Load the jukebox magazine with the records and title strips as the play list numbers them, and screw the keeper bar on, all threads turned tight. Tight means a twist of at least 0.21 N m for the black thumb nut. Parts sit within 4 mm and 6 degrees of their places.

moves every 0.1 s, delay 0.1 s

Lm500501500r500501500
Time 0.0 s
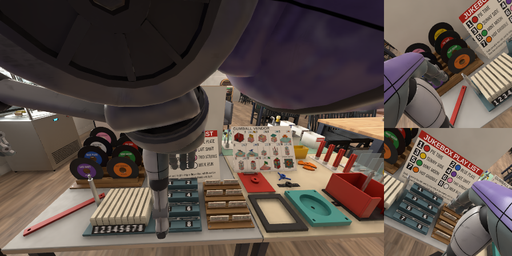C520 R490540293500600500505500600096t515488623i521606624m504606625r487607622e563493282 L390538304500600500495500400096t515512623i521394624m504394625r487393622e371541228 E503520

R500498500t500506501i500494501m500494500r500494500 L500498500t500494501i500506501m500506500r500506500
R500495500t500511501i500489501m500488500r500488500 L500495500t500489501i500511501m500512500r500512500
R500495500t500511501i500488501m500488500r500488500 L500495500t500488501i500512501m500512500r500512500
Rt500512500i500488500m500488500r500488500 Lt500487500i500512500m500512500r500512500
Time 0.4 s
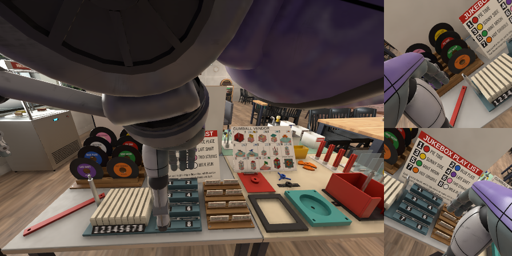C520 R490538293500600500505500600082t515498624i521594626m504595625r488595622e563493282 L390537304500600500495500400081t515502624i521405626m504405625r488405622e371540229 E503520

Rt500512500i500489500m500488500r500488500 Lt500488500i500511500m500512500r500512500
Rt500512500i500490500m500488500r500488500 Lt500488500i500510500m500512500r500512500
Rt500512500i500489500m500488500r500488500 Lt500488500i500511500m500512500r500512500
Rt500511500i500489500m500488500r500488500 Lt500489500i500511500m500512500r500512500
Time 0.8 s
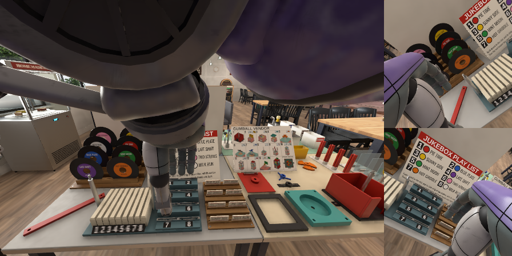C520 R490538293500600500505500600052t515513624i521580626m504580625r488580622e563493282 L390537304500600500495500400052t515487624i521420626m504420625r488420622e371540229 E503520

Rt500510500i500488500m500488500r500488500 Lt500491500i500512500m500512500r500512500
Rt500509500i500487500m500488500r500488500 Lt500491500i500513500m500512500r500512500
R500498500t500510500i500489500m500489500 L500498500t500490500i500509500m500507500r500505500
R500492499t500510500m500494500r500494500e498501505 L500492499t500491500i500507500m500505500r500505500e500495502
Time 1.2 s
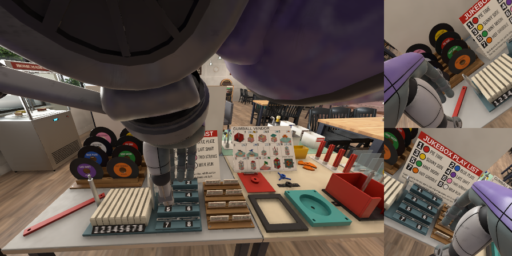C520 R490538293500600500505500600024t515525625i521565626m504565626r488565622e563493281 L390537304500600500495500400025t515474625i521435626m504435625r488434622e371540229 E503520

R500484499501500500500t500502499i500496499m500498499e497498508 L500484499501500500500t500497499i500504499m500502499r500504500e500488502
R500478500t501512496i500491497m500495498r500498500e497491506 L500477499t501488496i500510497m500506498e500481501
R500472499t500502500i500499500m500499500e497486502 L500472499t500499500i500501500m500501500e500476502
R500474499t501507498i500497499m500498499e498485500 L500473499t501492498i500504499m500502500e500476501
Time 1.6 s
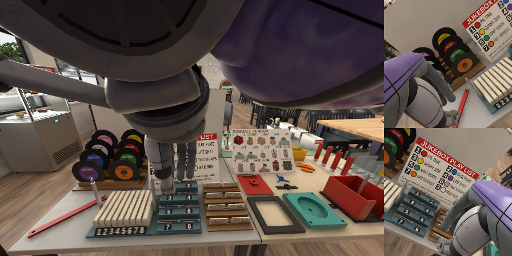C520 R490536295500600501505499600008t516535623i521557624m504560624r488562622e562498286 L390535305500600501495501400009t516465623i521443624m504439624r488438622e372540232 E503520

R500477500t501515495i499493497m500496498e498485499 L500477500t501485495i499508497m500504499e500477499
R499478500501500500500t500496501i500503501m500501501e499483498 L500478500501500500500t499504501i500497500m500499500e500478497
R500480500t500500501i500501501m500500501e500483497 L500480500t499509503i500493502m500498501e500479496
R500482500t499491504i501506502m500503502e500484497 L500481500e500479496
